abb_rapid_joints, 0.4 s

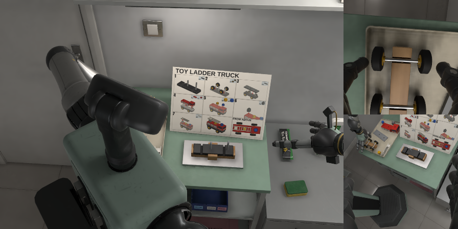R joints 90 49 -68 93 -74 40 159, 549 -107 512, -9 78 -61, 97 -8 -24, 126, tips 0 -75 145, 23 74 147, 0 74 147, -23 74 147. L joints 24 82 -77 116 -65 -31 -8, 163 479 52, -27 21 -94, 63 78 0, 93, tips 0 59 146, 23 -100 132, 0 -52 147, -23 -100 132. Torso joints 908. Base. Camera -109 -486 1443, 34 54 -77, 83 -56 -3
T_ROB_R: MoveAbsJ [89.8,49.3,-68.2,92.6,-73.5,39.8,158.8], vmax, fine, tool0;
T_ROB_R: g_MoveTo 126.1;
T_ROB_R: Set_thumb [0.0,-75.3,145.1];
T_ROB_R: Set_index [23.0,73.6,146.7];
T_ROB_R: Set_middle [0.0,73.6,146.7];
T_ROB_R: Set_ring [-23.0,73.6,146.7];
T_ROB_L: MoveAbsJ [23.7,82.3,-76.5,115.6,-64.7,-31.3,-7.9], vmax, fine, tool0;
T_ROB_L: g_MoveTo 93.2;
T_ROB_L: Set_thumb [0.0,59.2,145.6];
T_ROB_L: Set_index [23.0,-99.6,131.9];
T_ROB_L: Set_middle [0.0,-51.7,147.1];
T_ROB_L: Set_ring [-23.0,-99.8,131.7];
Set_torso [907.7];
Set_base [0.0,0.0,0.0];

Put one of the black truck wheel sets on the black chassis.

T_ROB_L: MoveAbsJ [28.5,80.9,-83.2,113.6,-62.3,-31.5,-8.6], vmax, fine, tool0;
T_ROB_L: g_MoveTo 97.4;
T_ROB_L: Set_thumb [0.0,58.3,145.2];
T_ROB_L: Set_index [23.0,-102.9,128.5];
T_ROB_L: Set_middle [0.0,-56.6,146.7];
T_ROB_L: Set_ring [-23.0,-102.2,130.2];
Set_base [0.0,0.1,0.0];
